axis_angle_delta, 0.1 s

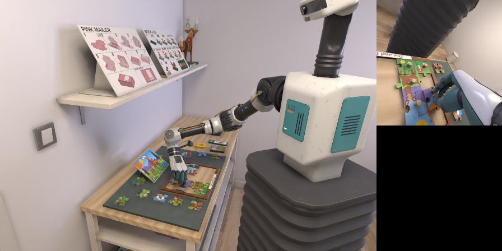R 281 -449 55, 8 11 -99, -12 99 10, 2, tips 15 37 125, 25 56 126, 7 52 126, -10 42 59, -21 40 54. Base. Camera 573 501 742, -30 -88 -36, -95 32 1

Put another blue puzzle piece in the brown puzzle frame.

position: 0.1 0.0 -0.2; rotation: -0.79 0.17 0.59 0.1; gripper: 0.0; thumb: 0.1 0.7 -0.2; index: -0.1 -0.6 -0.2; middle: 0.0 -0.1 0.0; ring: 0.0 -0.1 0.1; little: 0.0 0.0 0.0
